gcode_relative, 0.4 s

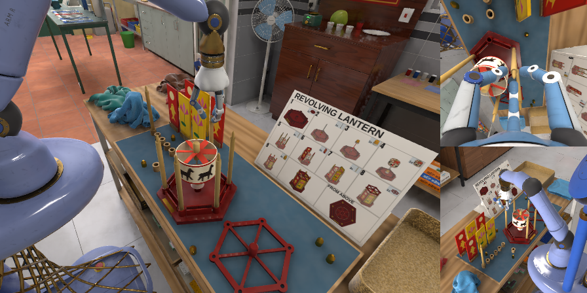R 532 -113 1047, 0 1 -100, 78 -63 -1, 24, tips 0 -21 146, 17 10 146, -17 10 147. Base. Camera 187 -594 1396, 49 61 -62, 80 -60 4

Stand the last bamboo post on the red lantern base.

G91 G1 X-11.0 Y61.2 Z23.3 A0.0 B0.3 C1.0 S24.8
